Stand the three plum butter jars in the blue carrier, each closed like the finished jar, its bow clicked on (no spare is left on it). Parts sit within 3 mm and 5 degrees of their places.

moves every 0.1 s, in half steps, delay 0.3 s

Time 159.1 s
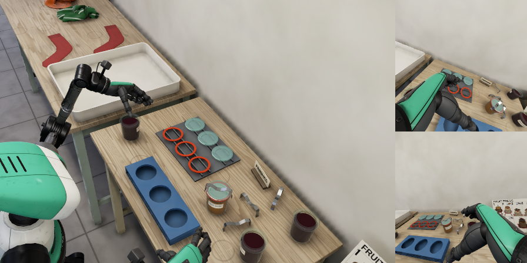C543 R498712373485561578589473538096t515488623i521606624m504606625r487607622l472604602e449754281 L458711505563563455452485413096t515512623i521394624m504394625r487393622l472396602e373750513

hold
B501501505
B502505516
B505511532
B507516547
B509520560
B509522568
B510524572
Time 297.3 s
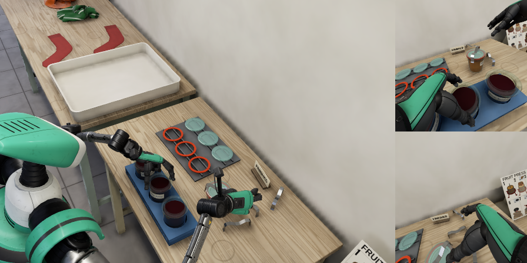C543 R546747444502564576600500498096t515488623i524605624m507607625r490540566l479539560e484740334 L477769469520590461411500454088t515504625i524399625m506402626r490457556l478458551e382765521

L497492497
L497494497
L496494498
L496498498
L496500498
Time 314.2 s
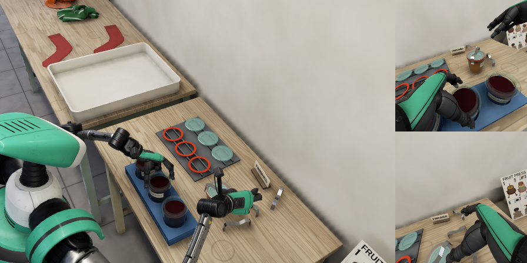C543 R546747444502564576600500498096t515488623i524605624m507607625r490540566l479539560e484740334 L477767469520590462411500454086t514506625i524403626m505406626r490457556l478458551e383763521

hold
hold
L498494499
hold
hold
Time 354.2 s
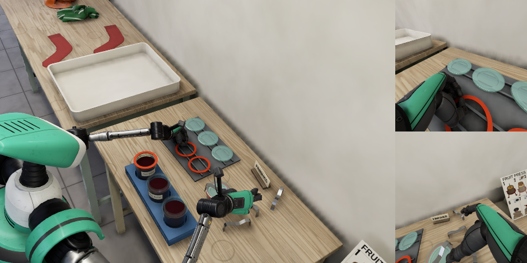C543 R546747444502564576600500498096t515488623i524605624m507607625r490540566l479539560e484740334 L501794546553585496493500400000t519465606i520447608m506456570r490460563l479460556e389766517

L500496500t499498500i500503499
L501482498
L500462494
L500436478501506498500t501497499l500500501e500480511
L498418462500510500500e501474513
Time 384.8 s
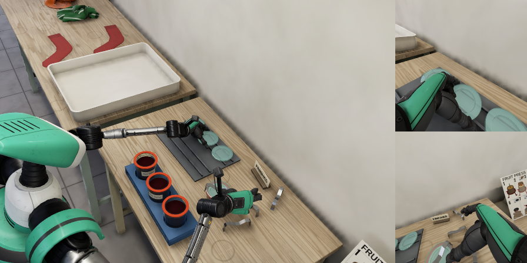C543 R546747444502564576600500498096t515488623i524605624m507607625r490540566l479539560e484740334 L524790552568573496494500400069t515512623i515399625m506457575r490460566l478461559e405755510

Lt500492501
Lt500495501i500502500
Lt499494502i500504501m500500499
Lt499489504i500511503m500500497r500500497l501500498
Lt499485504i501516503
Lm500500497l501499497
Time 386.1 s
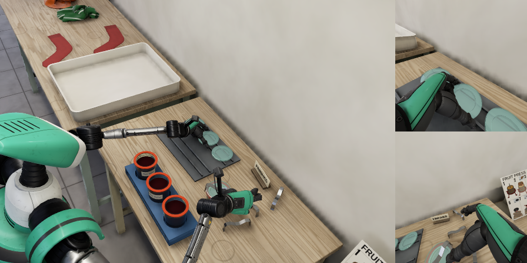C543 R546747444502564576600500498096t515488623i524605624m507607625r490540566l479539560e484740334 L524790552568573496494500400062t516507625i515402626m506456569r491460561l479460555e405755510

L490458466500514500500
L480458438500522500500m500499498l500499498e454508537
L472464415500530500500e445512538
L469466401500536500500t502486503m500499498r500498499e447512534
L470466395500540500500e452510528
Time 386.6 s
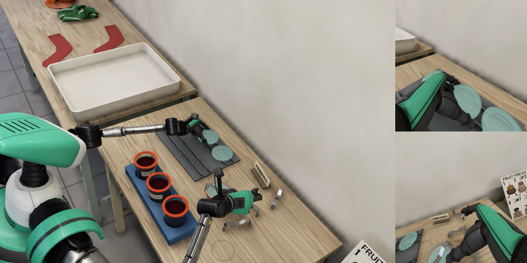C543 R546747444502564576600500498096t515488623i524605624m507607625r490540566l479539560e484740334 L523785548568573493490500401062t514507624i515403626m506456565r490459557l479459552e403755512

L470468395500540500500e460506523
L470466395500538500500e469500518
L470466395499538502500
L470466395499540502500
L470466395498540499500
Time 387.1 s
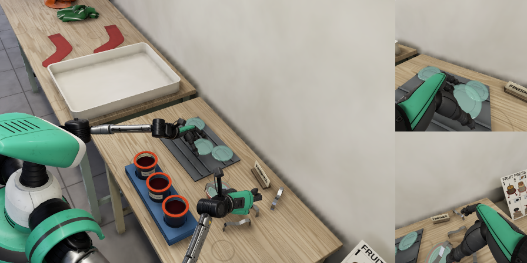C543 R546747444502564576600500498096t515488623i524605624m507607625r490540566l479539560e484740334 L516777526564573475463501407063t515507625i515403626m506455563r490458556l478458551e390758520

L470466395498540499500
L472466395500540500500e500490506
L472464395500538500500e507486505
L472466395500538500500e511488500
L473468393500540500500e516490493
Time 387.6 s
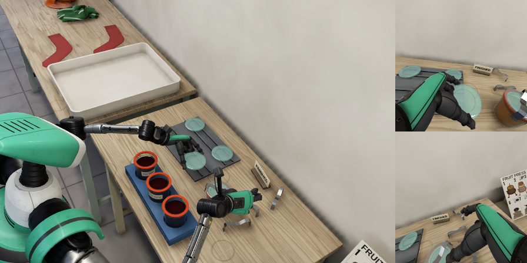C543 R546747444502564576600500498096t515488623i524605624m507607625r490540566l479539560e483740334 L507768496550573453432500427063t515507625i515403626m506455562r490457556l478458551e386757523

L473474393499540502500e521494491
L471486391499538502500e522498488
L474496396500536500500e523504486
L476500410498532499500e521504485
L481506430498526499500
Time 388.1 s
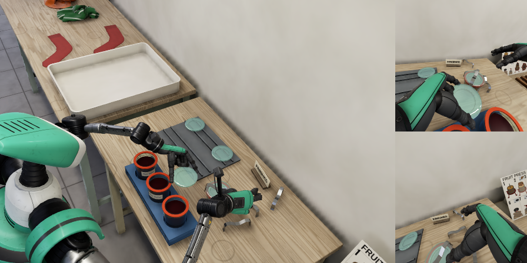C543 R546747444502564576600500498096t515488623i524605624m507607625r490540566l479539560e484740334 L500760470534573441413501451063t515507625i515403626m506455562r490457556l478458551e389755522

L488506456500518500500
L493504475500510500500
hold
L499498497
L500498500
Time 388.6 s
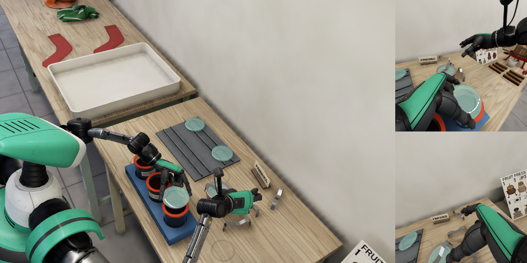C543 R546747444502564576600500498096t515488623i524605624m507607625r490540566l479539560e484740334 L493761446515573433402501479063t515507625i515403626m506455562r490457556l478458551e394756519

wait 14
L501506492
L503516486502500501500
L503522486
L502522490
L500520494
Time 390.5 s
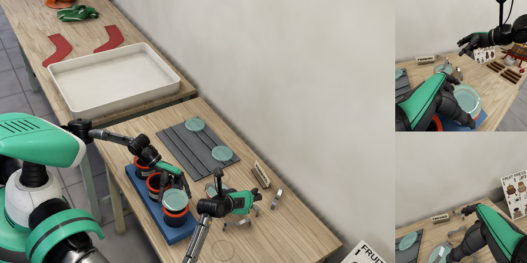C543 R546747444502564576600500498096t515488623i524605624m507607625r490540566l479539560e484740334 L493761445514573433402501480063t515507625i515403626m506455562r490457556l478458551e395756518

L501514498
L499506497
Lt500487502i501515502
L498500495
hold
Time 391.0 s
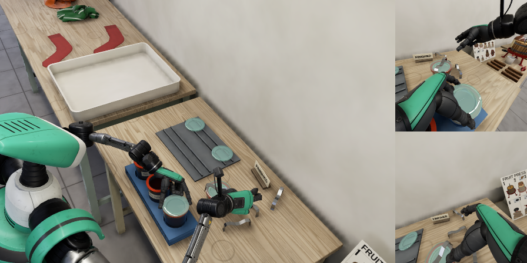C543 R546747444502564576600500498096t515488623i524605624m507607625r490540566l479539560e484740334 L493766442514573433402500480063t515507625i515403626m506455562r490457556l478458551e395759517

L498500495
hold
hold
Lt502487503i500515502
hold
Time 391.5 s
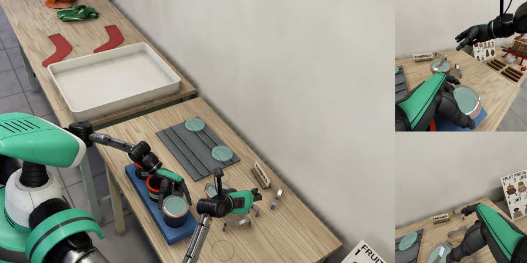C543 R546747444502564576600500498096t515488623i524605624m507607625r490540566l479539560e484740334 L493767442514573434402500480063t514507624i515403626m506455562r490457556l478458551e395759517

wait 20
L501502498
L502502501t501490502i500511502
Lt500497501i500504501
Lt499500500i500499500
Lt500501500i500499500
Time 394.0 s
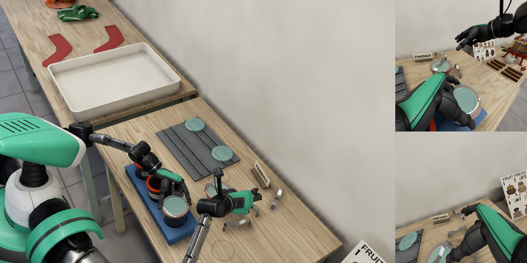C543 R546747444502564576600500498096t515488623i524605624m507607625r490540566l479539560e484740334 L493767442514573433402500480063t515508624i515403626m506455562r490457556l478458551e395759517

Lt500501500i500498500
Lt500501500i500498500
Li500497499
Lt500501500
hold
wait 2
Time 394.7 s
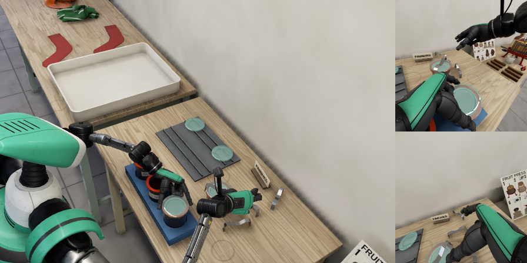C543 R546747444502564576600500498096t515488623i524605624m507607625r490540566l479539560e484740334 L493767442514573433402500480068t515511623i515399625m506455562r490457556l478458551e395759517

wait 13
Li500499500m500501502r500501502l500501501
Li500498499m500501506r500501504l500502504
Li500498499l500501503
Lt500501500m500500506r500501506l501501505
Li501496499m500500506r500501505l501501504
Lm500500505r500501505l501501504
Lr500500502
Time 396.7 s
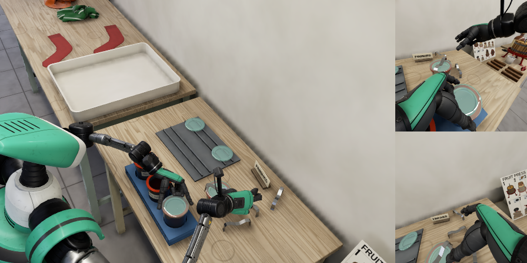C543 R546747444502564576600500498096t515488623i524605624m507607625r490540566l479539560e484740334 L493767442514573433402500480069t515511623i515398625m506456566r490459559l478460553e395759517

Li500498499m500500502r500500502l500500502
hold
hold
hold
hold
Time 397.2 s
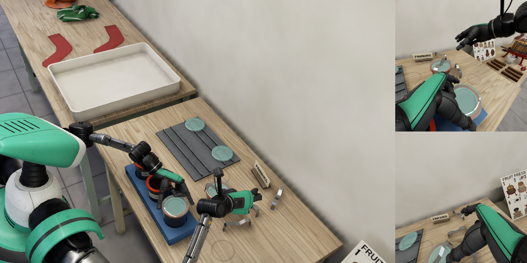C543 R546747444502564576600500498096t515488623i524605624m507607625r490540566l479539560e484740334 L493767442514573433402500480071t515512623i516395624m506456573r490460565l479461559e395759517

hold
hold
hold
hold
hold
hold
hold
hold
hold
hold
hold
hold
Lr499501500
hold
hold
hold
hold
hold
Lr501499500
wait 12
Lr499500500
hold
hold
hold
hold
hold
Lr501500500
hold
hold
hold
hold
hold
hold
hold
hold
L498484499r499500500
L500468500
L501458503501496498500
L504458510500490500500
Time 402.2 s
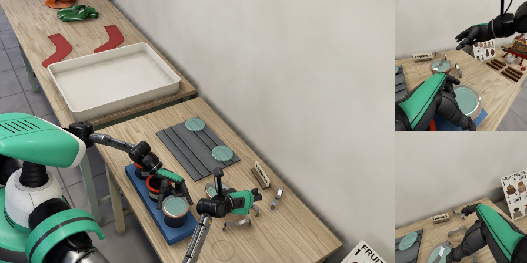C543 R546747444502564576600500498096t515488623i524605624m507607625r490540566l479539560e484740334 L493767442514573433402500480069t515512623i515398625m506457574r490460566l479461560e395759517

L513472531500486500500
L525488556500482500500e493486512
L534498579500476500500
L540498592500472500500
L541498595500472500500
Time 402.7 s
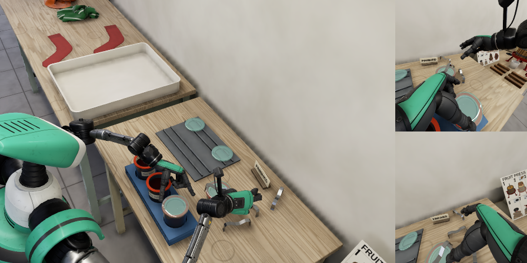C543 R546747444502564577600500498096t515488623i524605624m507607625r490540566l479539560e484740334 L495759445518573434403500474069t515512623i515398625m506457574r490460566l479461560e397755517

L543500596500472500500
L543498596501470498500
L543498596501470498500e501486503
L543498596500470500500e506482500
L543498596500470500500e512484498
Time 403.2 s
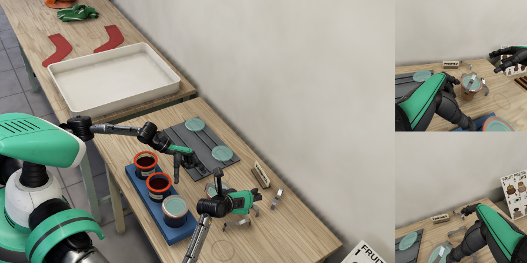C543 R546747444502564576600500498096t515488623i524605624m507607625r490540566l479539560e484740334 L507758471534573441413500450069t515512623i515398625m506457574r490460566l478461560e395753520

L543502596500470500500e516488493
L545502596501470498500e519488491
L544510594501470498500e523488486
L541522590500470500500
L540538586500468500500
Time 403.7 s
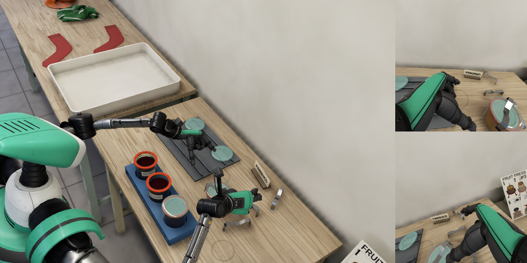C543 R546747444502564576600500498096t515488623i524605624m507607625r490540566l479539560e484740334 L519759496548573452430499429069t515512623i515398625m506457574r490460566l478461560e397750519

L538552581501468498500
L534568570501468498500
L529574562500470500500
L524566547500476500500
L518550535503482499500
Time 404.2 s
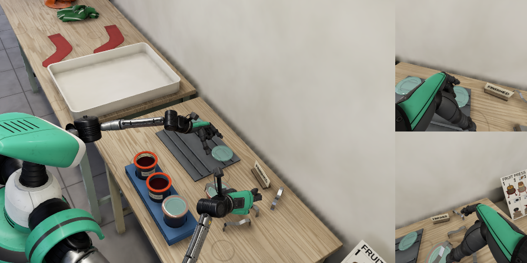C543 R546747444502564576600500498096t515488623i524605624m507607625r490540566l479539560e483740334 L529766518558573465449500414069t515512623i515398625m506457574r490460566l478461560e404748514

L511532522503488499500
L506518511500492500500
L503506503
hold
L500498500
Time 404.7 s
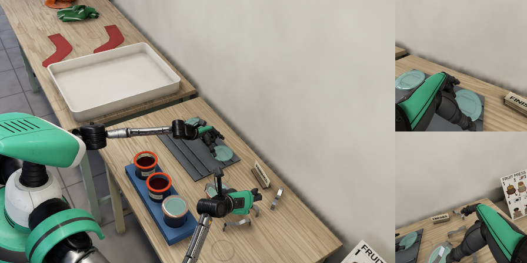C543 R546747444502564576600500498096t515488623i524605624m507607625r490540566l479539560e484740334 L535781530564573477466500406069t515512623i515398625m506457574r490460566l478461560e410750506

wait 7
L508510497
L514522493
L516530492
L515534495e519492475
L510528498e514492482
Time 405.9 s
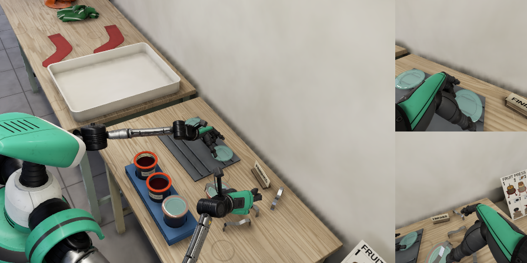C543 R546747444502564576600500498096t515488623i524605624m507607625r490540566l479539560e484740334 L536783530564573478468500405069t515512623i515398625m506457574r490460566l478461560e412750504

L502518501e506496492
L500508500
Lr501500500
hold
Lt500493501i500502500
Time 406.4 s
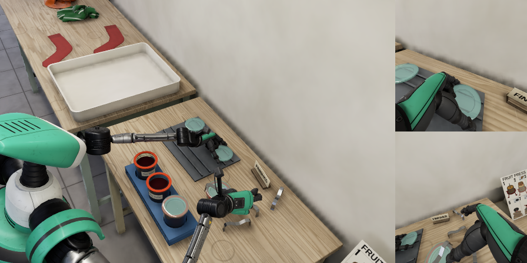C543 R546747444502564576600500498096t515488623i524605624m507607625r490540566l479539560e484740334 L539790529564573478467500405069t515512623i515398625m506457574r490460566l478461560e416748499

Lt500491501i500504500
Lt500492501
Lt500494502
Lt500489503i500506501m500500497r499500498l500500498
Lt501482503i500512502r500500497l501500497
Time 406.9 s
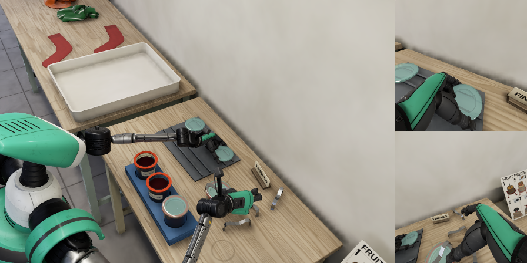C543 R546747444502564576600500498096t515488623i524605624m507607625r490540566l479539560e484740334 L539791529564573478467500405065t515509624i516401626m506457574r490460566l479461560e417748498

Lm500500497
Lt500481503m500500497r500500497l501499497
Lt500482503m500500497r500500497
Lm500500497l500500498
Lm500500497r500500497l500500498
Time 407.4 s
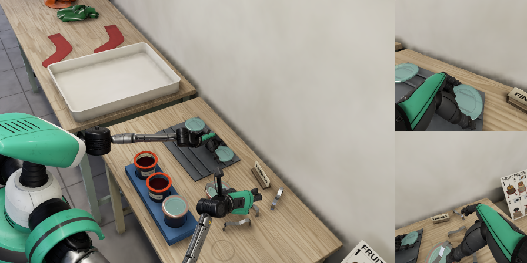C543 R546747444502564576600500498096t515488623i524605624m507607625r490540566l479539560e484740334 L539791529564573478468500405063t515508624i516403626m506456571r490460563l479461557e417748498

hold
L498496499t501482503m500500497r500499497l500499498
L497482497
L492466492500504500500m500500497l500499498
L476454475501514498500m500499498r499499498
L453454457500522500500
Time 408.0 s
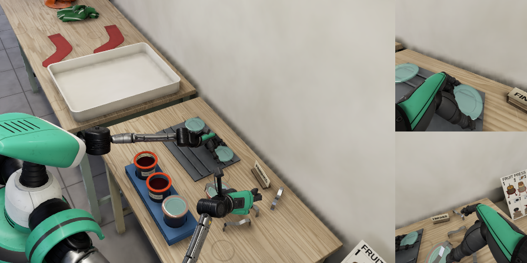C543 R546747444502564576600500498096t515488623i524605624m507607625r490540566l479539560e484740334 L539790529564573478468500405063t515508624i516404626m506456566r491460559l479460553e416748499

L434456440500530500500e420516579
L425456430500536500500i500509502m500499499r500498499l500499499e418508572
L422460427500540500500e424504559
L423460425499540502500e431500547
L424456428497540501500e438494539
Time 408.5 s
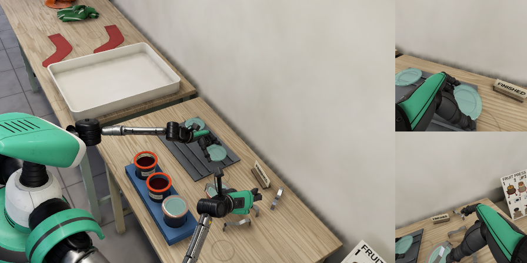C543 R546747444502564577600500498096t515488623i524605624m507607625r490540566l479539560e484740334 L528779519560573468452501412064t515509624i515404626m506455563r490458556l478459551e404751513

L424456428497540501500e443492533
L426456428500540500500e449490529
L425456426500540500500e454488522
L425458426499540502500i500512502e459488520
L425458426497540501500e463488515
